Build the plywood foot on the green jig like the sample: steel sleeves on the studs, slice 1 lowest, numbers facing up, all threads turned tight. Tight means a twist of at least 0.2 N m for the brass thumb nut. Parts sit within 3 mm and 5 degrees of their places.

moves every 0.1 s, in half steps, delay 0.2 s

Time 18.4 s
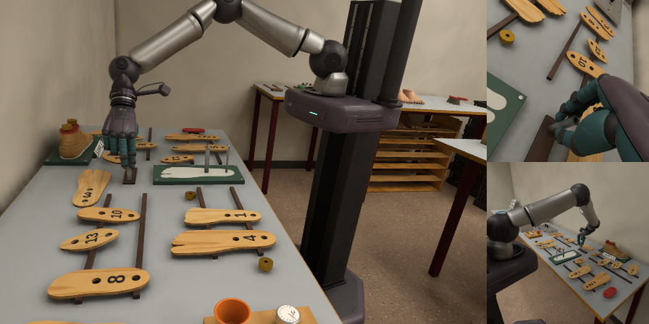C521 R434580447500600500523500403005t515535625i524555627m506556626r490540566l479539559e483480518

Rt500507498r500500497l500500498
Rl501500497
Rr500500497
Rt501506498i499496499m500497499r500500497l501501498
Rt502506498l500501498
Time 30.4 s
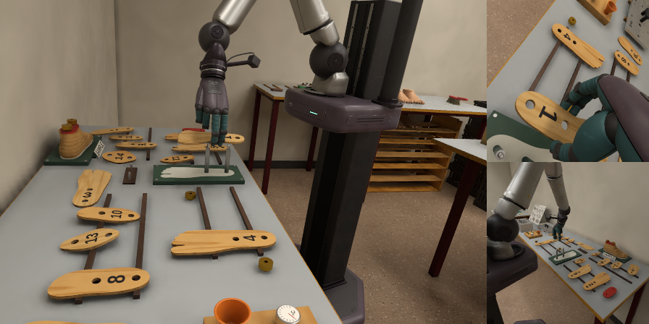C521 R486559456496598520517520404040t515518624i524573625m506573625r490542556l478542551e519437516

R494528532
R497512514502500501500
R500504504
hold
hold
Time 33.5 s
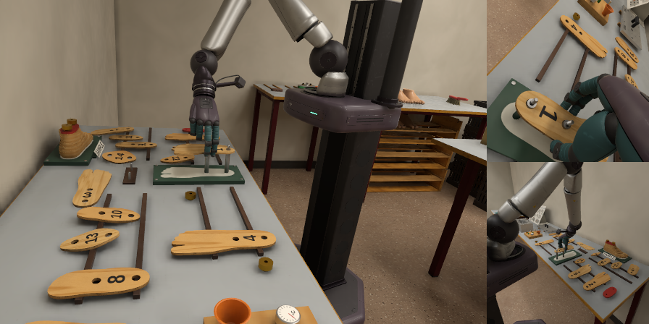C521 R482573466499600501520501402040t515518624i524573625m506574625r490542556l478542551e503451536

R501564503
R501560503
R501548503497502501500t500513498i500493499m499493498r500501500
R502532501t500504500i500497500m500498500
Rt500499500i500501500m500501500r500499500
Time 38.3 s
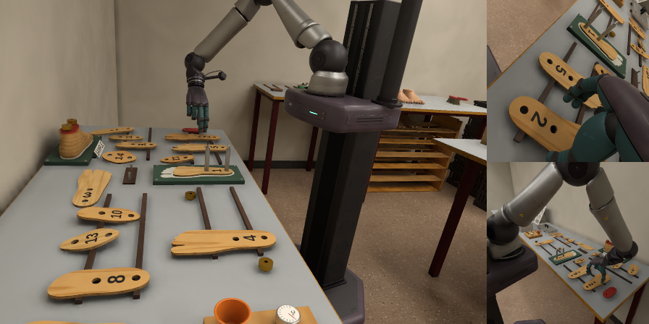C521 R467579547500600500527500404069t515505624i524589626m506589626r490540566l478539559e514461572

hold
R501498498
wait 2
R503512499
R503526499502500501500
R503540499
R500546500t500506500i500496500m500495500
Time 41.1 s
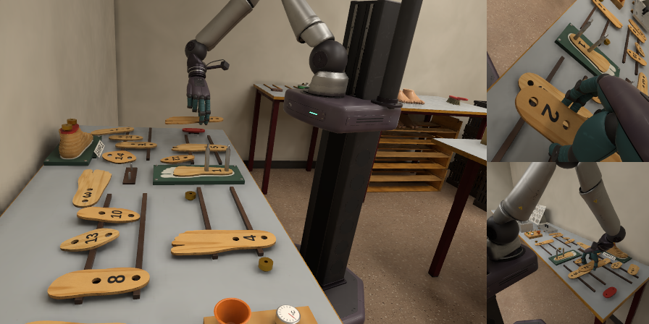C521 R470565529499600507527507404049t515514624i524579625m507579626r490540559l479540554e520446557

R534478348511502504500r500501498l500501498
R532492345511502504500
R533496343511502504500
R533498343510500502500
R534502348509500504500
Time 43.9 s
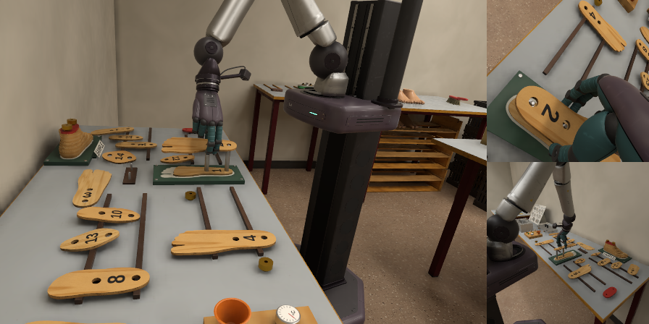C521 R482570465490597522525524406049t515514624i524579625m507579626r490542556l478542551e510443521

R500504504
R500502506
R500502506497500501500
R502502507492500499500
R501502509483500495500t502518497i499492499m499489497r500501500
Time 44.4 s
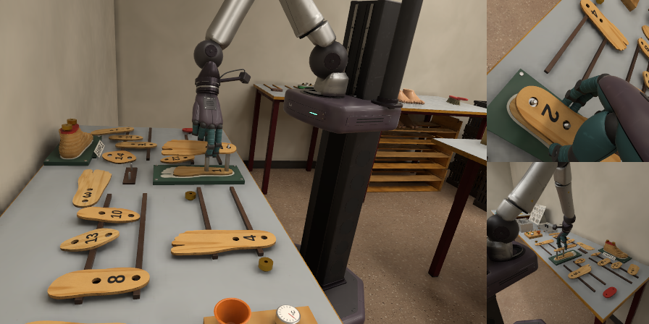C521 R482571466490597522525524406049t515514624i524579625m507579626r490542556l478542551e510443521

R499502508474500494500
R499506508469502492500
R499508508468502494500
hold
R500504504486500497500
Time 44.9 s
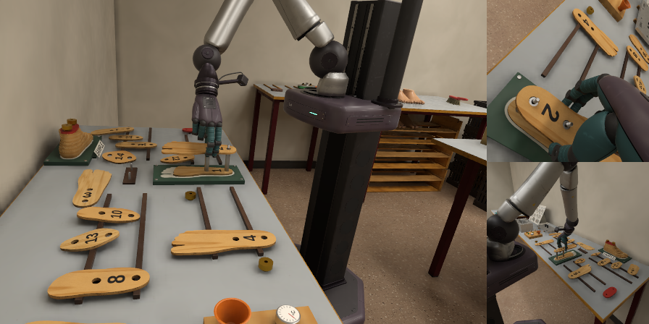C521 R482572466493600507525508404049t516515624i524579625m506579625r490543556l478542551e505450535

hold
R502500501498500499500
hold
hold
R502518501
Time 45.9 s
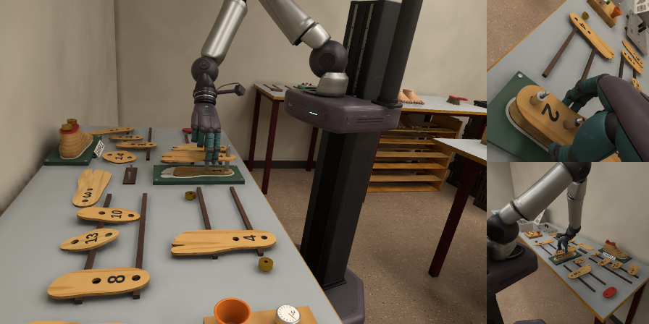C521 R482580466495600500526501403049t516515624i524579625m506579625r490543556l478542551e498459541

R502530501t500505500i500498500m500497500
Rt500499500i500501500m500501500
Rt500497500i500503500m500503500
Rt501495500i500505500m500505500
R502500501t500494500i500507500m500506500r500500503l500498504
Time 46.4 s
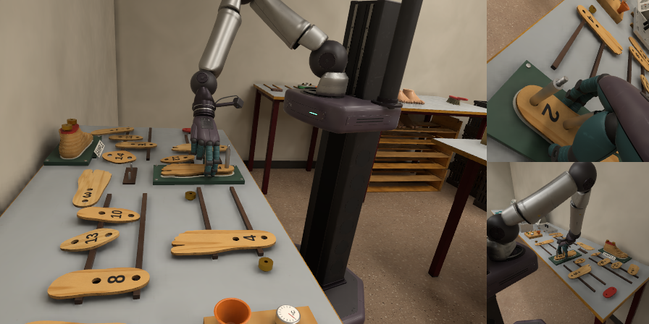C521 R482587466495600499526501404053t516512624i524581625m506581626r490543556l478542551e494465542

Rt500496500r500499504l500499503
Rt499498500m500502500r500498507l501498506
Rt499500500i499502500
Rr499501503l500500503
Rr500500502l500500502
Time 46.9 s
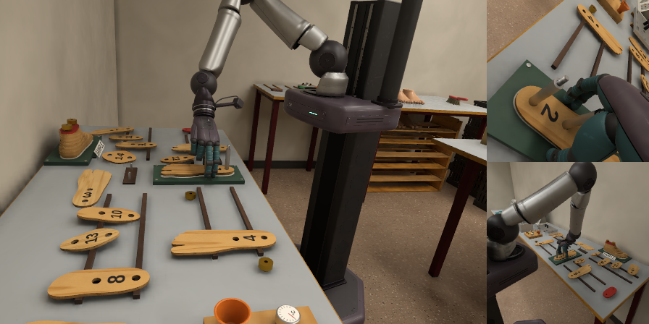C521 R482587466495600499526501404064t515507624i524587625m506586626r490541563l479540556e494465542

Rr500500502l500500502
Ri500499500r500499502l501499502
hold
Rr500499501
R502482501
R501452503e526456489
R502416501i500499500e549428489
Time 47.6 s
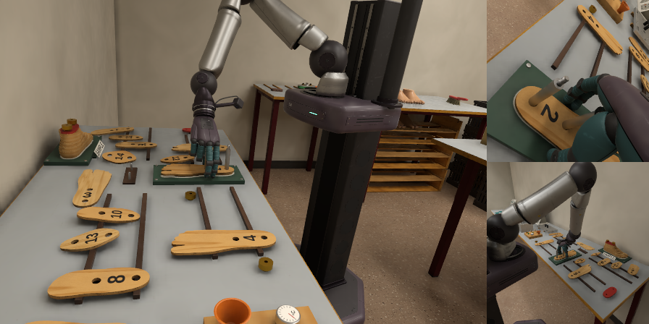C521 R482586466495600499526501404064t515508624i523587625m506586626r490540566l479539559e494464542

R502388501e568410490
R502374501e580408493
R502374501e585414492
R502398501e571434493
R502436501e545462496
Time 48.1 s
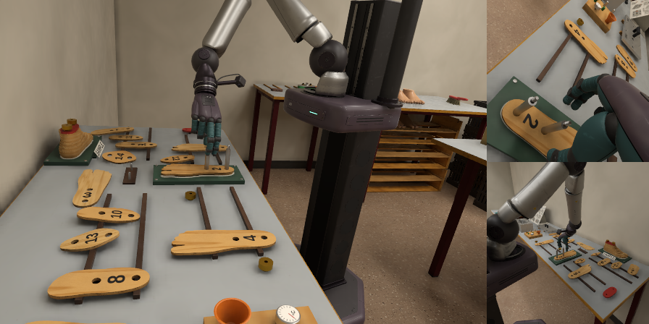C521 R482566466494600499526501404063t515508624i523586625m506586626r490540566l479539559e507448541

R502470501e520484497
Re504496500
hold
hold
hold
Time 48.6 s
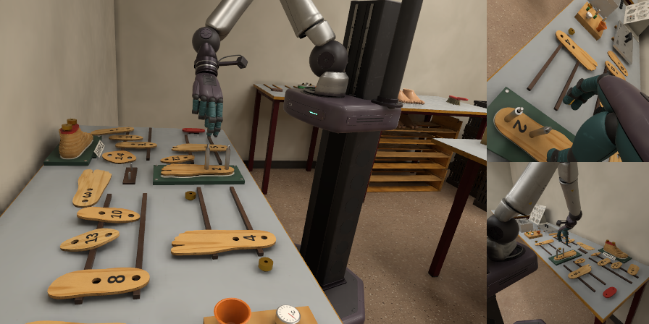C521 R482558466495600499526501404063t515508624i523586625m506586626r490540566l479539559e513443540

Rt500498501i500503501m499495498
Rt500492501i497509501m499481490
Rt500485500i494515500m499462470
Rt500484498i493515498m500464455
Rt500488497m501479461
Rt500494498i497504498
Rm501499493
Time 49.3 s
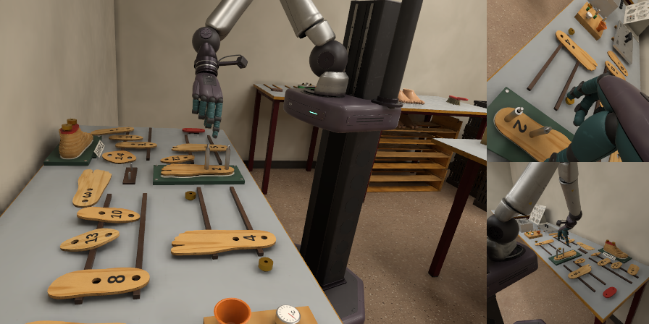C521 R482558466495600499526501404067t515492624i517603625m505546588r490540566l479539559e513443540

Rt500499500
Rm500500499
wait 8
R498498499500502500500t500502501i500498501
R475500486501512498500t500516501i500483499
R449502472501526498500i500482497
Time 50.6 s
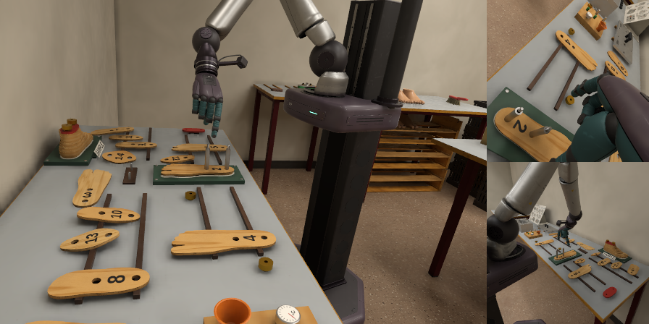C521 R482558466495600499526501404072t515488623i515606623m506544574r490540566l479539559e513443540

R416504452503546499500i500486495
R395504440503564499500i500495494
R381504432503578499500t500501499
R375504430501588498500t500499497i500499498
R377504431501594498500t500502496
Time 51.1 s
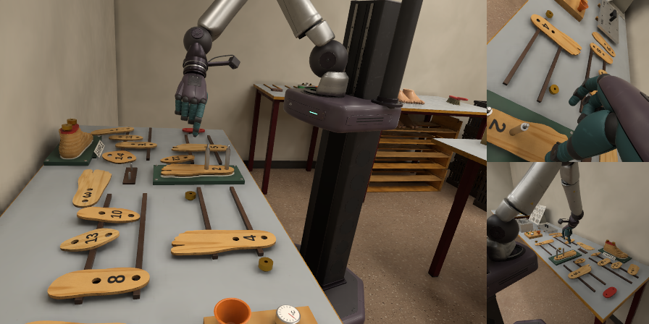C521 R468559459497600502501502400044t515505625i515586619m506544574r490540566l479539559e508445531

R378506433501596498500t500505494i500499500
R380510434501596498500t500505501i500495500m500500499r500500499
R380518434500596500500t500498501i499500500m500500499r500501500
R382536435500596500500t500500496i500501500m500499500
R385554436499594502500t500504497i500498500m500500499
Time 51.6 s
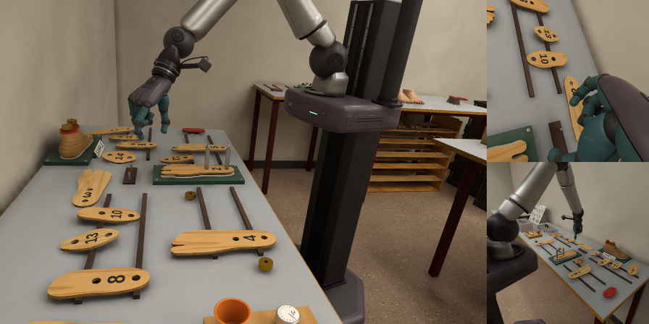C521 R444561446502600504441505419040t515508622i515583618m506544574r490540566l479539559e508447501

R395570440499586502500t499501496i500501500m500500501
R406578444499576502500t499500498i500501500r500499500
R428578455499554504500m500500501
R447568466500534504500t500499498
R469548481501518503500
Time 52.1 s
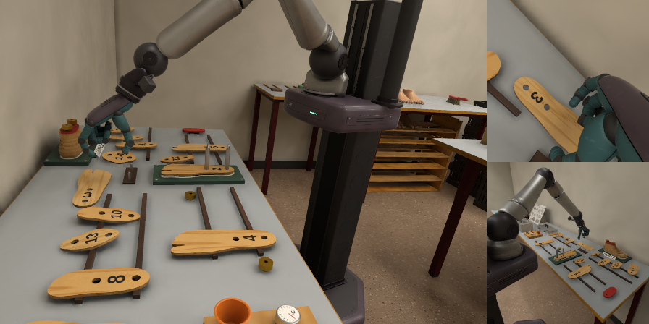C521 R423574434506600502406506467039t515509618i515584618m506543574r490540566l479539559e512470464

hold
hold
hold
hold
hold
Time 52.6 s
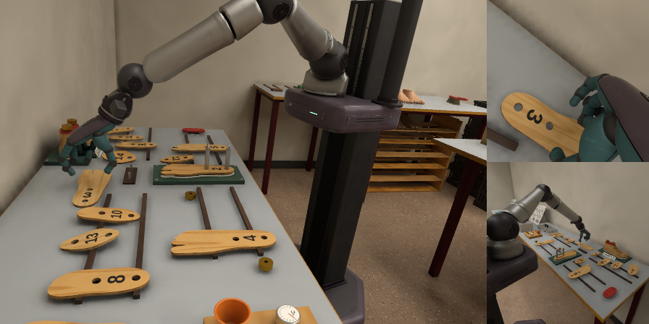C521 R417582430505600501403505478040t515509616i515585618m506543574r490540566l479539559e512480459

R501510503
R501522503
R501536503
R501542503
R501540503
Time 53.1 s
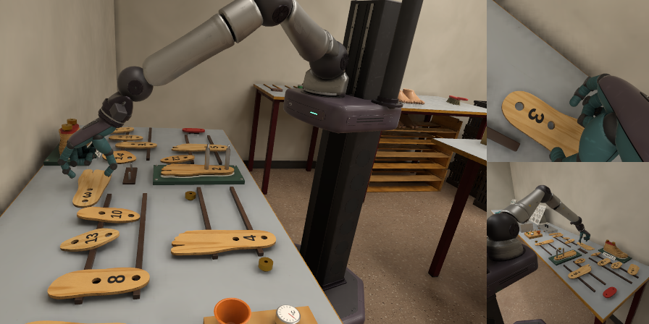C521 R417585430505600502403505478040t515509616i515585618m506543574r490540566l479539559e511482458

R501536503499500502500
R501530503
R503530503
hold
R504518501
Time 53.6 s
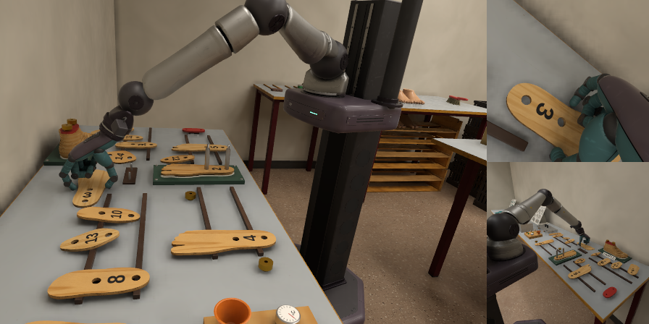C521 R417591430503600501403503477040t515509616i515583617m506543574r490540566l479539559e510486458

Rt501505493i501496493
Ri501496493
Rt500505493i501496493
R505504504t500502499i500499500
Rt499504502i500496501m500500499r500501499l500500499
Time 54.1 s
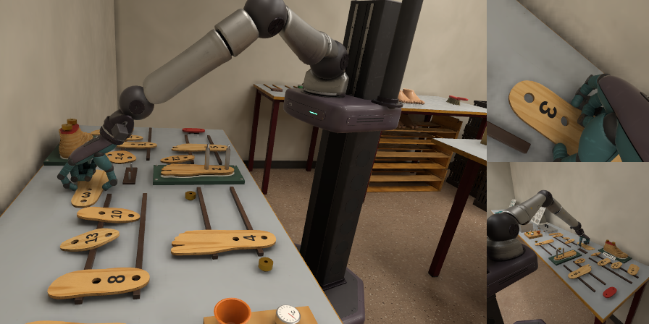C521 R417593430503600501403503478033t516513610i515580609m506543574r490540566l479539559e510487457

Rt500503503i500495502m500500497r500501498l500500498
Rt501504500i501494499r500500497
Rm500500497r500500497l500501498
hold
Rt500504499
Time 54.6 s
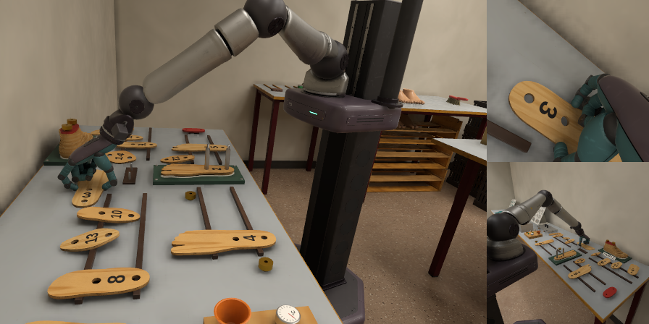C521 R417593430504600501403504478033t516514611i516579610m506544571r490540563l479540557e509487458

R503502503
R503500503
R503498503
R501496503
R501492503
R501490503
R501484503
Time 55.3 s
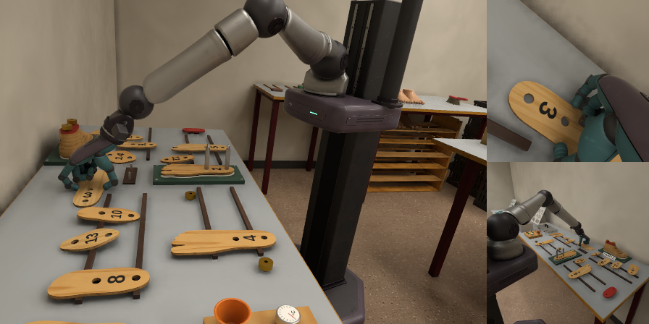C521 R417593430504600501403505478033t515513610i516579610m506543570r490540562l479540557e510487458

R501478503t500506499m500500499l500500499
R501474503i500495499m500500498r500501499
R501470503t501507499r500501498l500500498
R501474503t501508499i501493499m500500498
hold
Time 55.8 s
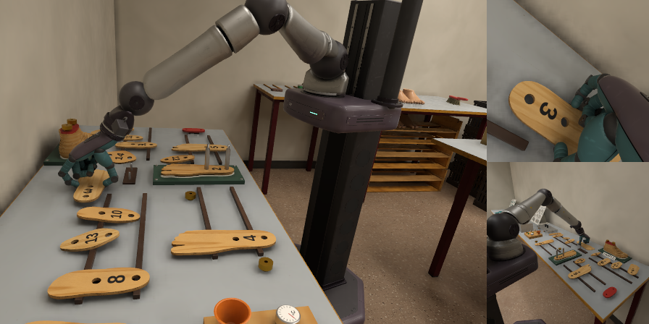C521 R417590430504600501403504478032t515514610i516579610m506544569r490541562l478540556e510484458

R499490502t500509499i501492498m500501498r500500499
hold
Rt500511498i501490497r500501498l501501499
hold
R505494504500498500500t501512497i502489496m500500498l500501498
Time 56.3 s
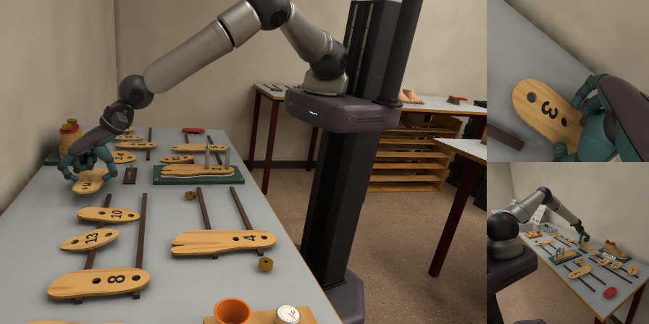C521 R417587430504600501403504478032t516514611i515579610m506545567r490542559l479540554e511483458

R515474510501492498500e505472510
R531450519501480496500t501514497i502487496m500500498r499500498e505436530
R553424534504462495500e500394566
R573404544507444492500e497366602
R589392552512426492500t500515496m500500499r500501499l500501499
R601390554514412492500
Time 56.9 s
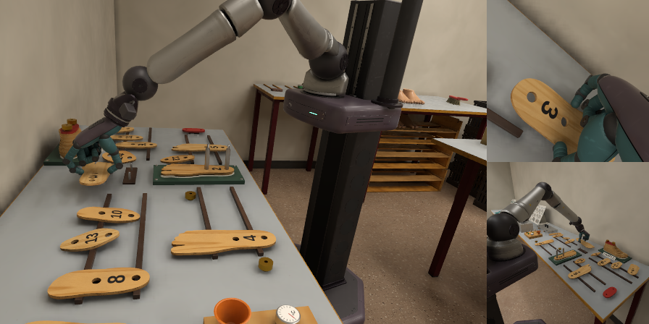C521 R423580433506600504406507466032t516514611i516579609m506545564r490542557l478541552e511469467

R610404558517404494500
R619422564517400496500
R628448569518398498500
R634470574517400500500
R642486577518400503500
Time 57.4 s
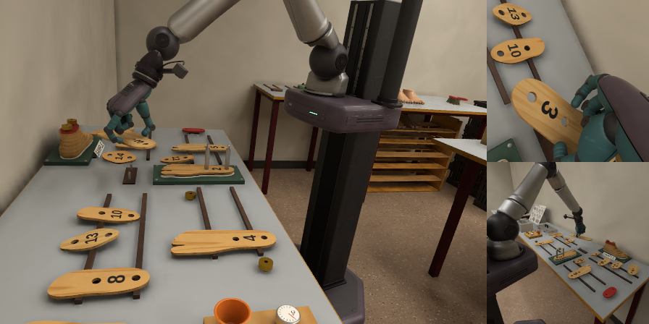C521 R443561445503598517442516420032t516514610i516579610m506545563r490543556l478542551e513446494

R645496580518404503500
R643508579516412504500
R634518576513424505500
R605536560507444503500
R572548541506466502500
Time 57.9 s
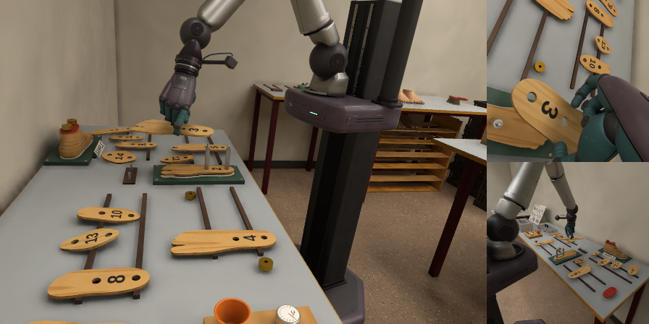C521 R470559460486595526501526404032t516514610i516579610m506545563r490543556l478542551e521436511

R538542523503482499500
hold
hold
R504502501500500500500
hold
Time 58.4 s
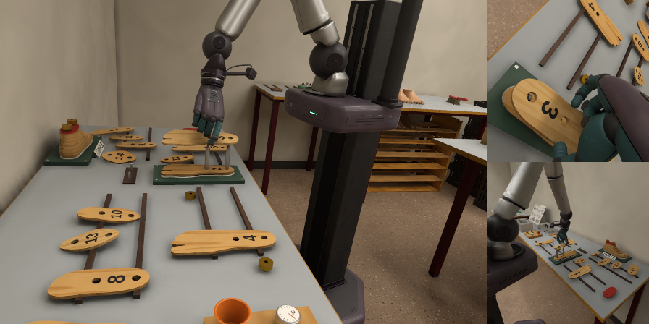C521 R481566467479595525521529407032t516514610i516579610m506545563r490543556l478542551e519437515

hold
R501498503
R500502500
R496508494
R495516490499498502500
R497524492
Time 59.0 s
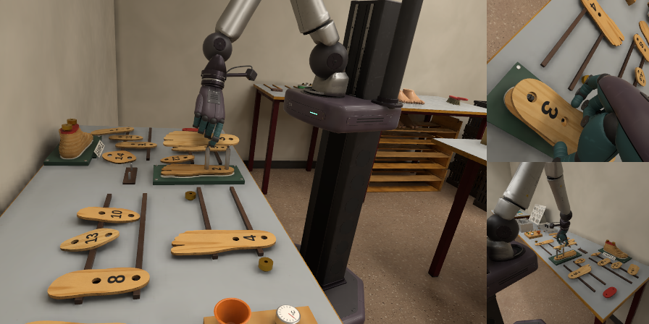C521 R481567467480595525521530407032t516514610i516579610m506545563r490543556l478542551e518437514

R499524497
R500520500500500500500
R499516502
R501510503
R501506503
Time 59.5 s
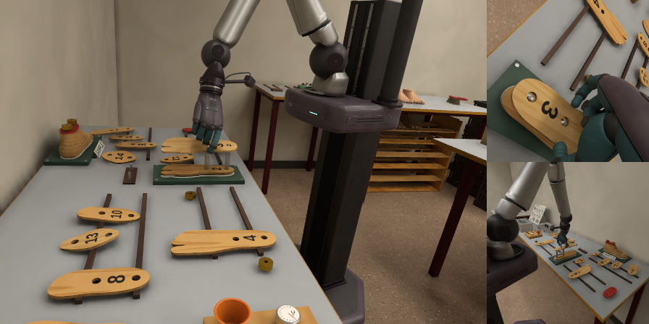C521 R480571465479594525521530407032t516514610i516579610m506545563r490543556l478542551e514440513

R500504504
R500502506498500499500
R500502506494500500500e492504514
R502502507486500497500
R502502507478500496500
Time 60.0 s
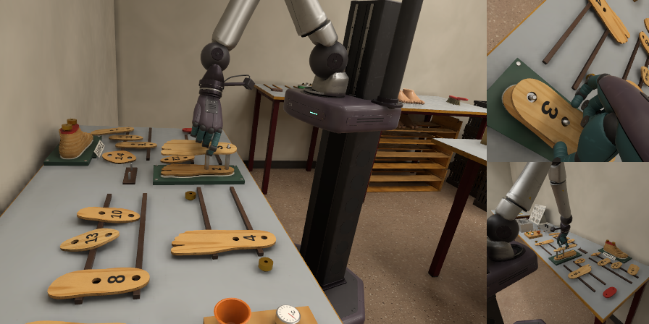C521 R480572466479595524521529407032t516514610i516579610m506545563r490543556l478542551e513441514

R501504509471500493500
R500506506468500494500
R500506504472500494500
R499504502t501513494i502490495m500501499r500500499
R500502500t501509495i501492497
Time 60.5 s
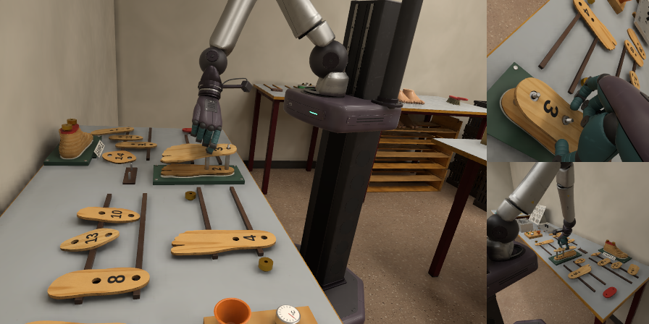C521 R480574466483598508522511403015t516526607i517567606m506545563r490543556l478542551e506447531

Rt500494500i500498502m500499511r500497510l501497508
Rt501496502i500499504
Rt501497502i500499503
Ri500496501
Rt500504500i500495500
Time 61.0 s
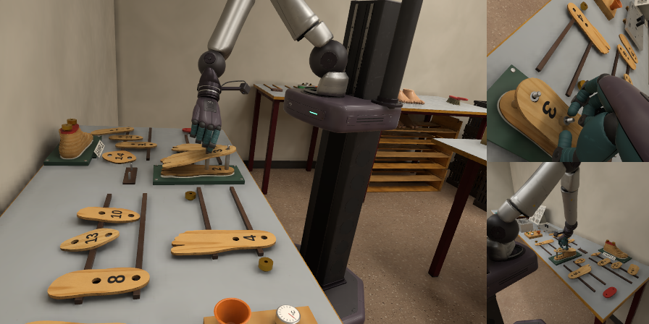C521 R480574466484599504522508403011t517527606i518563608m506543573r490540566l479539559e505449534

Rt500505500i500495500
Ri500501500
Rt500504500i500501500
Rt500503500
Rt500503500
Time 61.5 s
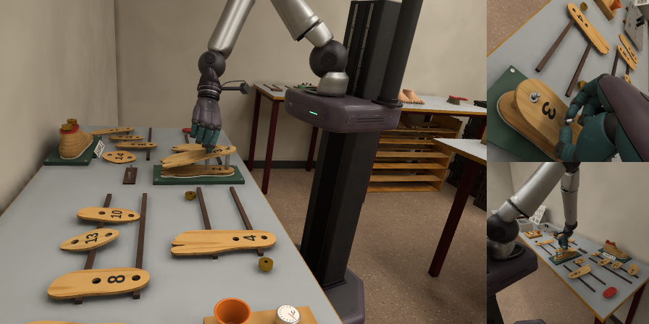C521 R480574466484599504522508403004t518533606i518560608m506544574r490540566l479539559e505449534

Rt500503500
Rt500501498i500496498r500500499
Rt500501498i501496498m500500498r500500498l500500499
Rt500501499i501495498m500500497r500500497l500500498
Rm500500497
Rt500502500i500495498m500500497r500501498l501501498
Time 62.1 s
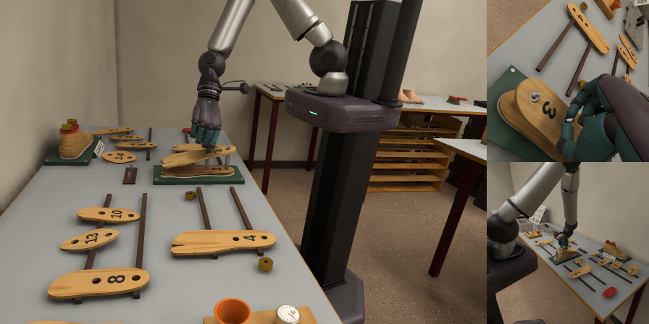C521 R480574466484599504522508403000t518536605i518559608m506544573r490540564l478539558e505449534

Rt501503499i501495498m500500497r500501498l501501498
Ri501494497r500501498
Rt500504498i501493497m500500498r500501498l500500498
Rt500504498m500500498r500501498l500500498
Rt500505498i501492496r500501498
Ri502491496m500500498r500500498l500501499
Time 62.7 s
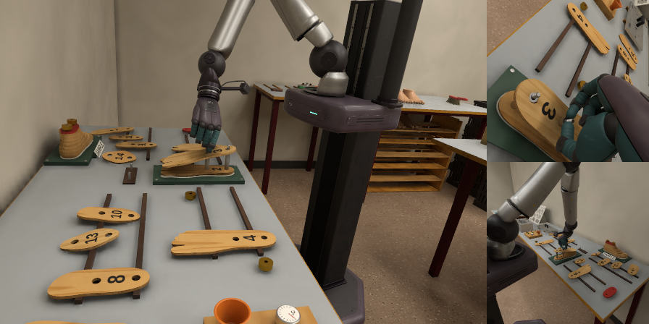C521 R480574466484599504522508403000t518538605i518558608m506544568r490542561l479540555e505449534

Rt501506497i502490495r500500498l500501499
Rm500500498
Rt501507496i502489494l500500499
Rm500501499r500501499l500500499
Rt500508496i502488493m500501499r500501498l500500499
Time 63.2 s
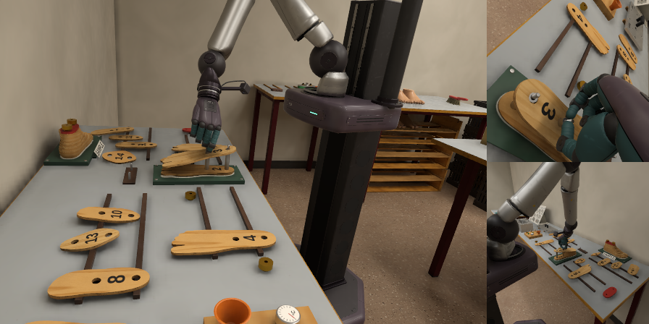C521 R480574466484599504522508403000t518539605i518558608m506544565r490542558l478541553e505449534

Rm500501499l500501499
Rt501509496i503487493m500500498l500501499
hold
Rm500500499
Rt501508495i503487492r499501499
R502500505499500504500
R502498505496502511500l501500499
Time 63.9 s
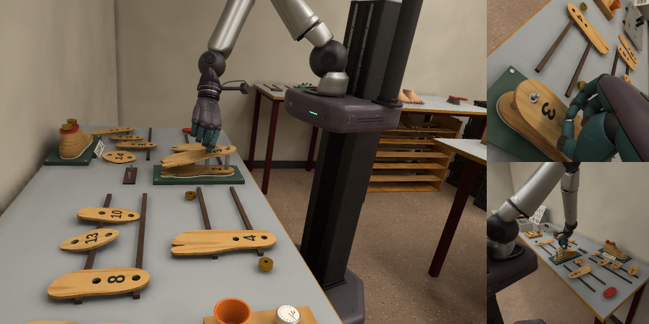C521 R480574466484599504522508403000t518539605i518558608m506545563r490543557l478542551e505449534

R503496508492502521500
R505494508488502525500
R505494508487502527500
R505492510488502525500
R505490508493502519500t500504498i501493496
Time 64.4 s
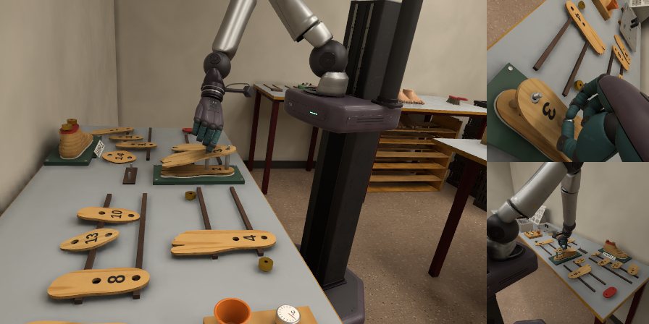C521 R480574466474597500521505402000t518539605i518558608m506545563r489543556l478542551e504452543

R503488508496502511500t500499500i500499500
Rt500497500i500502499
R500492504t500494501i499505500
Rt500489501i499511499m500499503r500499502l500499501
Rt499486502i498515499m500499507r500498506l501497503
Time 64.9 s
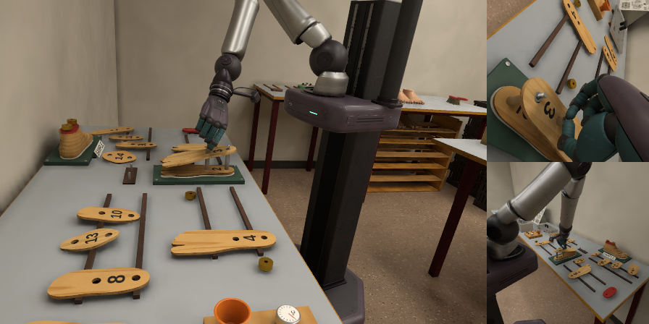C521 R481572466465594496519503402000t518538604i518560609m506545563r489543556l478542551e505455550

Rt499489500i499511499m500498507r500499504l500499504
Rt499491501i499505500m500500506r501497504l500499503
Rm500500505r501498504l500499506
hold
Rr500500502
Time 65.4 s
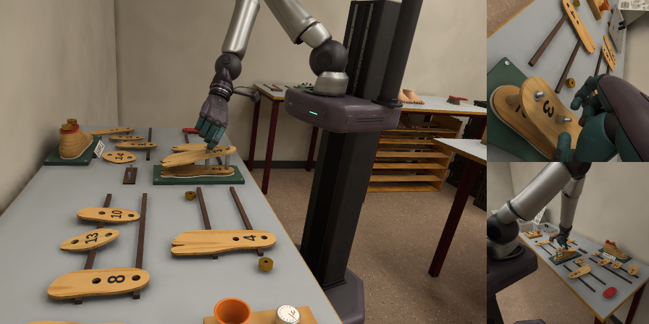C521 R480572467465593496519503402021t517523606i516574608m506543571r490540561l478540555e505454550

Rr500500502
Rm500500501
hold
Rr500501501
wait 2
R503494499501500492500t499491506i499510508
R503488499503498482500t499487513i499516516
R501480498505498470500t498485516
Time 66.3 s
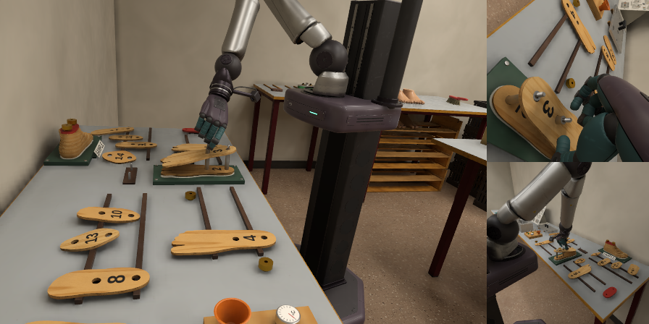C521 R480572466465594496519503402023t517521607i516574608m506543574r491540566l478539559e505454550

R499478497509496461500t499490511
R497474497511498455500
R497474497512496453500
R496474499512498453500
R498476499511496455500e488500444
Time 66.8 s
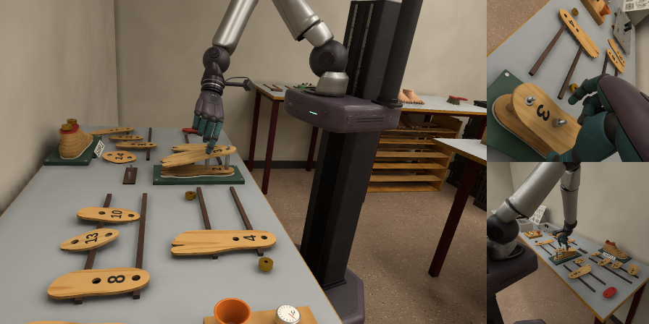C521 R481569466487599500521503402047t515504624i515590624m506543574r491540566l478539559e508447536

R498478499509498461500e486506454
R500480500509498467500e485510466
R500486500506498479500e489508479
hold
hold
